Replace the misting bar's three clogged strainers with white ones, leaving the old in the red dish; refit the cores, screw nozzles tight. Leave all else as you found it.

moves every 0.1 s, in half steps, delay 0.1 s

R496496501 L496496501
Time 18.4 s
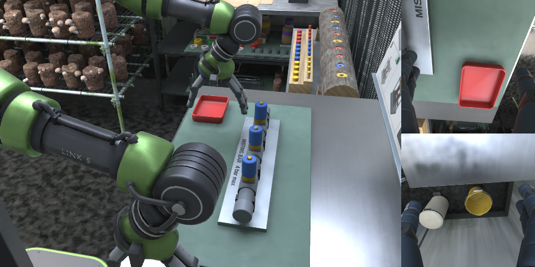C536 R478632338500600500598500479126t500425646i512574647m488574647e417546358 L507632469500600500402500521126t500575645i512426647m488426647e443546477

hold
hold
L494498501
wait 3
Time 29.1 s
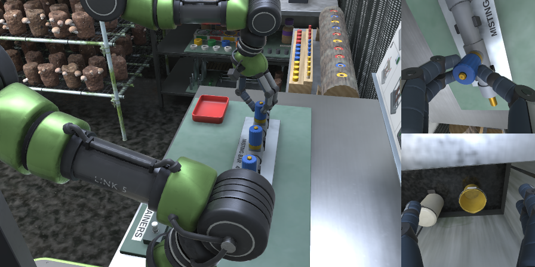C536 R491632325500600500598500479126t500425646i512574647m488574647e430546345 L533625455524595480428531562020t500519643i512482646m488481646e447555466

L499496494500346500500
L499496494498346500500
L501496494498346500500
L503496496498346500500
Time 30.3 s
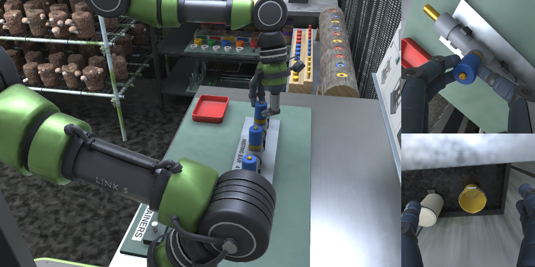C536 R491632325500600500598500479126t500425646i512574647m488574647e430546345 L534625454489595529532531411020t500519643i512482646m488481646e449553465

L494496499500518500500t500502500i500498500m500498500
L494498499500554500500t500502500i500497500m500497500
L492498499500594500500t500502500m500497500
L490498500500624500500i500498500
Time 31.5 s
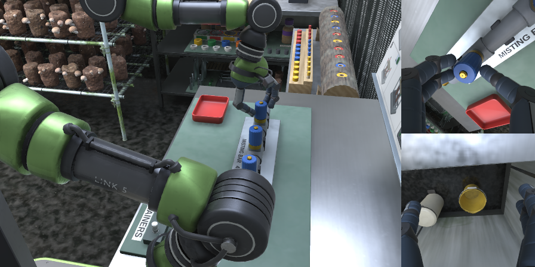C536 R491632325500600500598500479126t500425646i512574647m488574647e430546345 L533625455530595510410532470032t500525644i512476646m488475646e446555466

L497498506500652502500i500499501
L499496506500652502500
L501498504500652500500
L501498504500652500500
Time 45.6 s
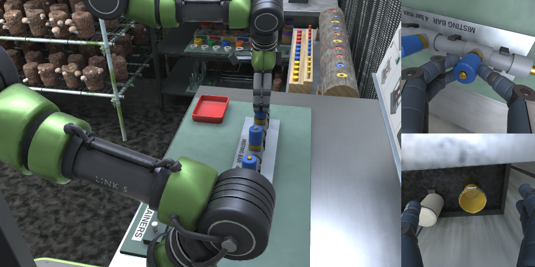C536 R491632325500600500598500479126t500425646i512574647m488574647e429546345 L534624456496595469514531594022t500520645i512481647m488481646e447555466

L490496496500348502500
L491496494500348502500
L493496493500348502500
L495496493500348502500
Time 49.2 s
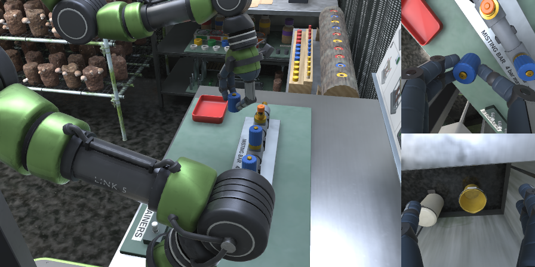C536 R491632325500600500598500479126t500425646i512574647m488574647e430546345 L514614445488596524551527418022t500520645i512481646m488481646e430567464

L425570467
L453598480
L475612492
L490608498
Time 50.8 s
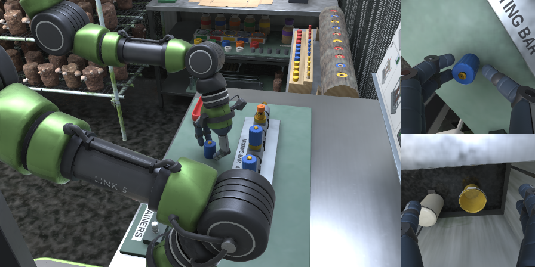C536 R491632325500600500598500479126t500425646i512574647m488574647e430546345 L502644439487596524551527418038t500528646i512474647m488474647e417573464

L498496502
L498488502
L498474502
L498446502
L500420502
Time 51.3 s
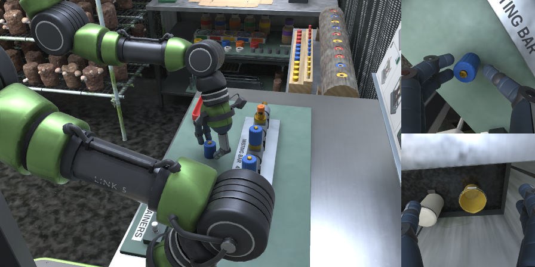C536 R491632325500600500598500479126t500425646i512574647m488574647e430546345 L502642439487596524551527418038t500528646i512473647m488473647e417574464

L513400506
L528394515498500500500t500495500i500504500m500505500
L554406528492500497500i500505500m500506500
L574426539485500493500t500494500i500505500
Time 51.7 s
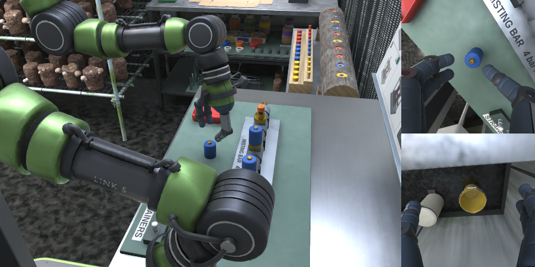C536 R491632325500600500598500479126t500425646i512574647m488574647e430546345 L504627440488596523551526418036t500528646i512474647m488474647e418573464

L595454549479500490500t500497499i500502499m500502499
L604474555478500488500t500493498i500505499m500505499
L602490554478500488500t500499500i500501500m500501500
L593496551482500489500
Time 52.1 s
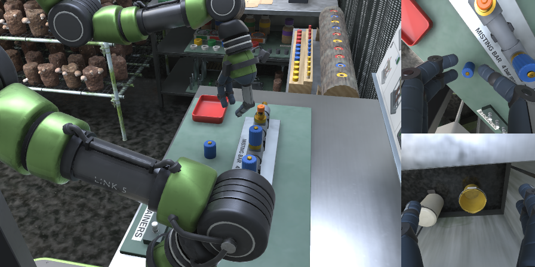C536 R491632325500600500598500479126t500425646i512574647m488574647e430546345 L518618447492599513552516416025t500521645i512479646m488480646e428569467

L570498539485500491500
L548498527491500492500m500499500
L524498514495500495500
L507498505
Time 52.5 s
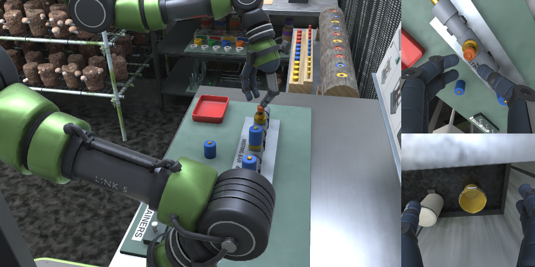C536 R491632325500600500598500479126t500425646i512574647m488574647e430546345 L533618454497600504553505415024t500521645i512480646m488480647e438563471

hold
hold
hold
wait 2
L498498500
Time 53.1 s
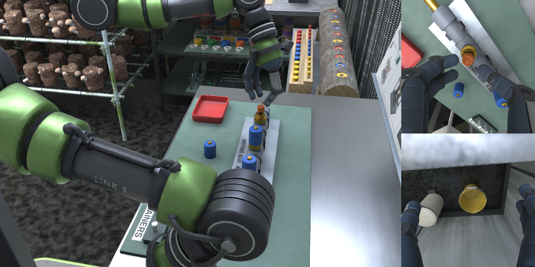C536 R491632325500600500598500479126t500425646i512574647m488574647e430546345 L534618455498600503553504415024t500521645i512480646m488480647e439562472

hold
L498498500
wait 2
L498510500
L498522500
L498532500
L496532501t500496500i500504500m500504500
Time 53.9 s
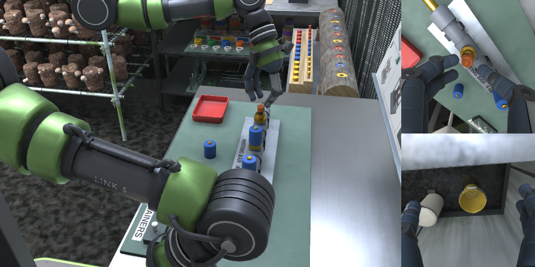C536 R491632325500600500598500479126t500425646i512574647m488574647e430546345 L534619454498600503553504415025t500521645i512480646m488480647e439562471

L498522502t500495500i500509500m500505500
Lt500495500i500505500
Lt500495500i500505500m500505500
Lt500495500i500504500m500505500
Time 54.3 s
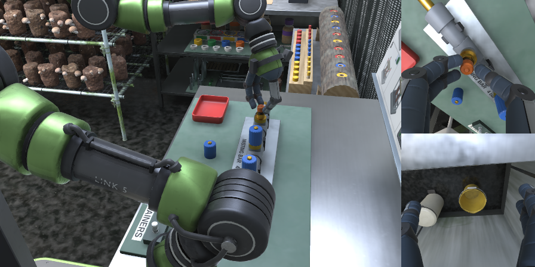C536 R491632325500600500598500479126t500425646i512574647m488574647e430546345 L534624454498600503553504415017t500518645i512484647m488483647e439562471

Lt500499500i500501500m500501500
Lt500497499i500502499m500501499
Lm500501499
Lt500496498i500504499m500503499
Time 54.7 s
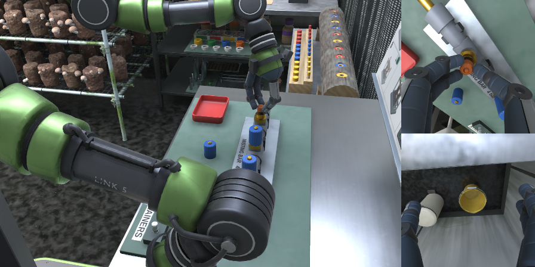C536 R491632325500600500598500479126t500425646i512574647m488574647e430546345 L534624455498600503553504415012t500515646i512486647m488486647e439562472

hold
hold
L496488499i500504499
L494480499
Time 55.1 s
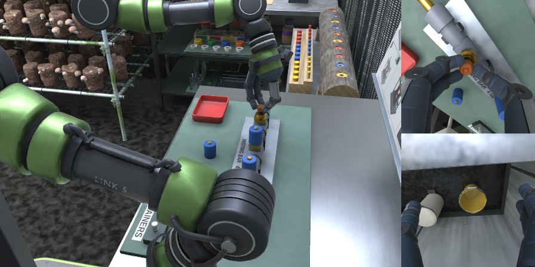C536 R491632325500600500598500479126t500425646i512574647m488574647e430546345 L534624455498600503553504415010t500514645i512487647m488486646e439562472

L486474502m500503499
L469476503t500496499
L440480508
L411488509
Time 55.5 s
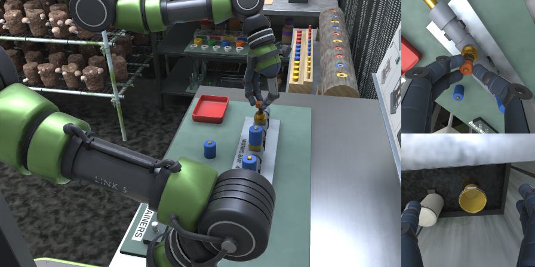C536 R491632325500600500598500479126t500425646i512574647m488574647e430546345 L533621454498600503553504415010t500514645i512487647m488487646e437563472

L392500512i500504498
L386514513i500505498
L401538511
L421564509i500504499
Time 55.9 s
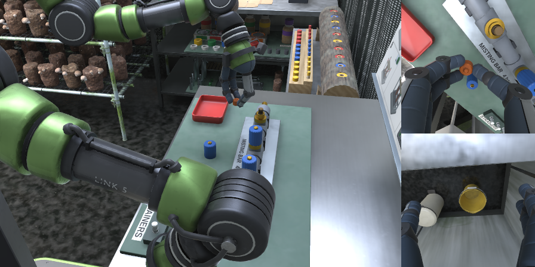C536 R491632325500600500598500479126t500425646i512574647m488574647e430546345 L516620456499600503553503415009t500514645i512487646m488487646e421572473

L452590506
L475608504
L489604502
L496586501
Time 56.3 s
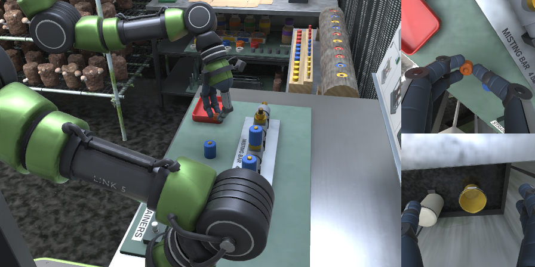C536 R491632325500600500598500479126t500425646i512574647m488574647e430546345 L506633457498600503553504415010t500514645i512487647m488487646e411576473

L498558500
L498536500t500497499i500503499
L498518500t500499500i500501500m500501500
Lt500501500i500499500m500499500
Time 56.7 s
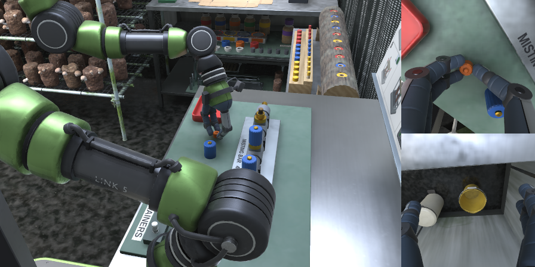C536 R491632325500600500598500479126t500425646i512574647m488574647e430546345 L506646457498600503553504415010t500514645i512487647m488487646e412576473

Lt500502500i500498500m500498500
Lt500504500i500497500m500496500
Lt500505500i500495500m500495500
Lt500507500i500494500m500495500
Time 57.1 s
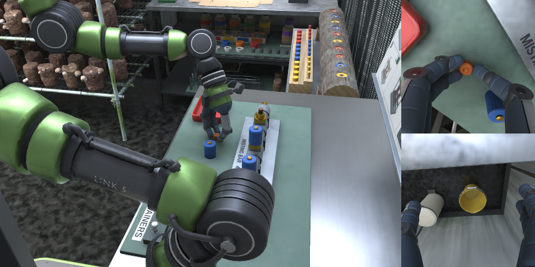C536 R491632325500600500598500479126t500425646i512574647m488574647e430546345 L506647457498600503553504415014t500516645i512485647m488485646e412576473

Lt500506500
Lt500505500
L498492500t500502500
L498480500t500499500
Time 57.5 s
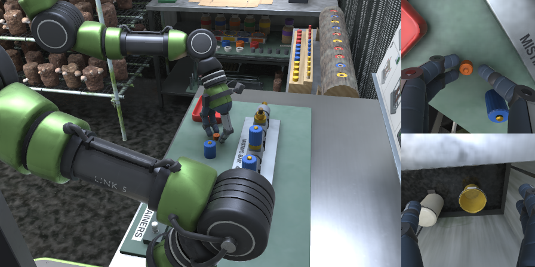C536 R491632325500600500598500479126t500425646i512574647m488574647e430546345 L506647457498600503553504415025t500522645i512480647m488480646e412576473

L498456500
L498428500
L508402499
L525388498
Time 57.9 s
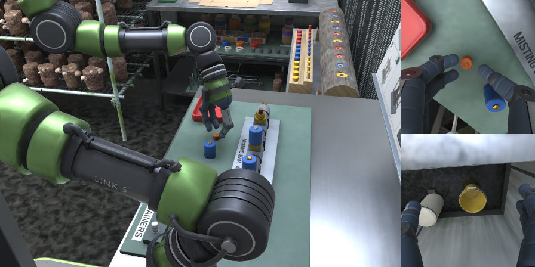C536 R491632325500600500598500479126t500425646i512574647m488574647e430546345 L506641457498600503553504415025t500522645i512479647m488480646e411576473

L550394494i500502499m500501500
L577412489502500502500t500496499i500505498m500503499
L598440487t500499500i500501500m500501500
L606466484t500497499i500503499m500502499
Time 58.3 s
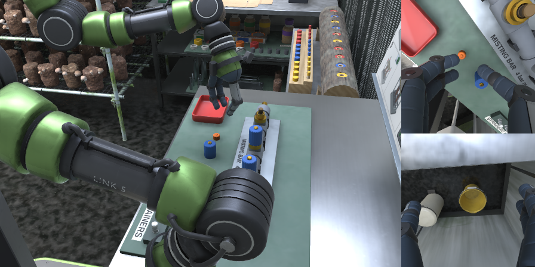C536 R490632325500600500598500479126t500425646i512574647m488574647e430546345 L513624456498600503553504415023t500521645i512481646m488481646e418573473

L594484486502500500500t500499501i500500501m500501501
L569494490t500499500i500501500m500501500
L542496493t500497500i500502500m500502500
Lt500499500i500501500m500501500
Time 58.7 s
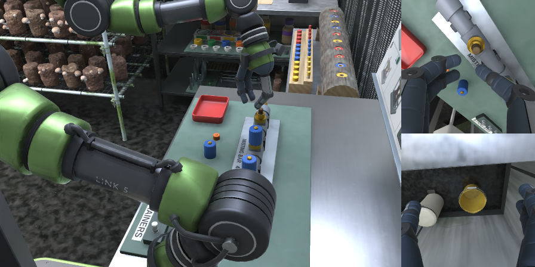C536 R491632325500600500598500479126t500425646i512574647m488574647e430546345 L530620454497600504553506415019t500519645i512482646m488482646e435565471

Lt500500501i500500501
Li500499500
hold
hold
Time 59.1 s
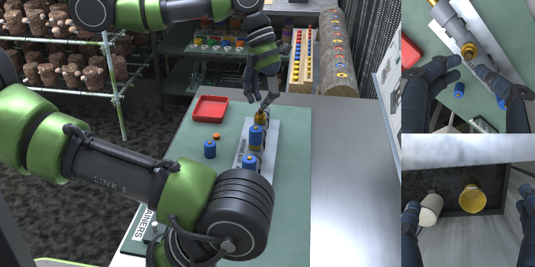C536 R491632325500600500598500479126t500425646i512574647m488574647e429546345 L532619454497600505553505415018t500518646i512483647m488483646e438563471

L498512502
L498524502
L498534502
L498534500t500495499i500503500m500504500
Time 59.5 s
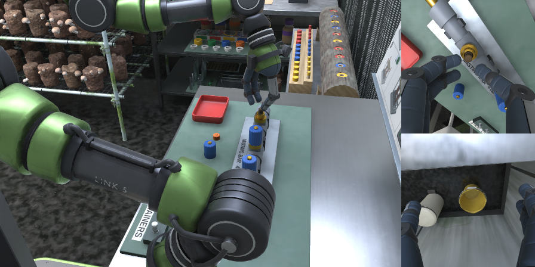C536 R491632325500600500598500479126t500425646i512574647m488574647e430546345 L533621454497600505553505415018t500518646i512483646m488483646e438563471

L498522500t500494499i500504500
Lm500505500
L498502500t500496500i500504500m500505500
Li500504500
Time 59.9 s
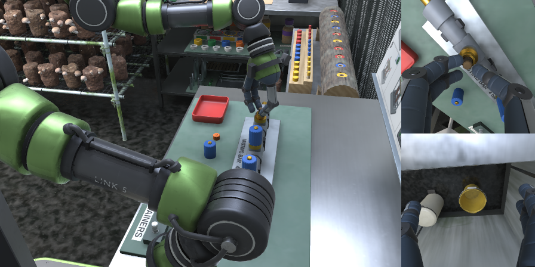C536 R491632325500600500598500479126t500425646i512574647m488574647e430546345 L533626454497600505553505415010t500513645i512486646m488487646e438563471

Lt500501500i500499500m500501500
Lt500498499i500502499m500501499
Lt500496498i500503499m500502499
hold
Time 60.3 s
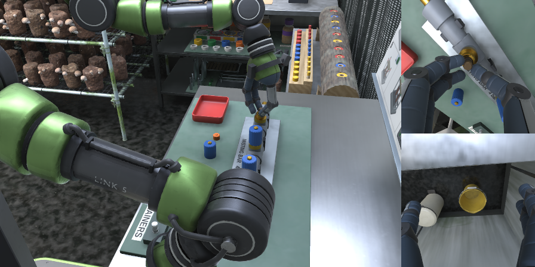C536 R491632325500600500598500479126t500425646i512574647m488574647e430546345 L533626454497600505553505415007t500512645i512487646m488490646e438563471

Li500504499m500502499
hold
L496492501
L496480501
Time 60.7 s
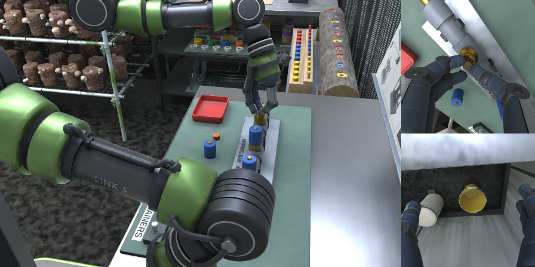C536 R491632325500600500598500479126t500425646i512574647m488574647e430546345 L533626454497600505553505415004t500510644i512487646m488492645e438563471

L496468501
L498460502
L488460508
L474468520
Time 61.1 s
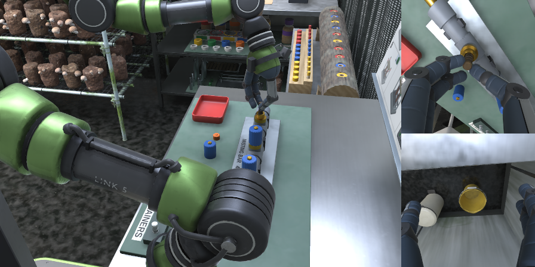C536 R491632325500600500598500479126t500425646i512574647m488574647e430546345 L533621454497600505553505415004t500510644i512487646m488492645e438563471

L449480536
L428488554
L411492570
L401496578
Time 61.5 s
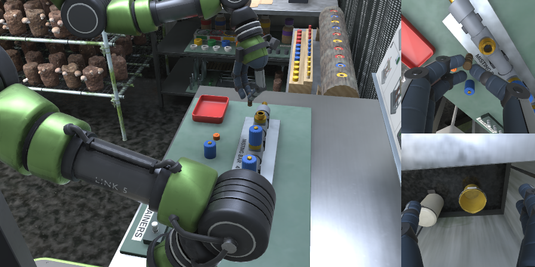C536 R491632325500600500598500479126t500425646i512574647m488574647e430546345 L526618459498600505553505415004t500510644i512487646m488492645e431567473

L396504581
L397516579
L409532569i500504498
L428548554
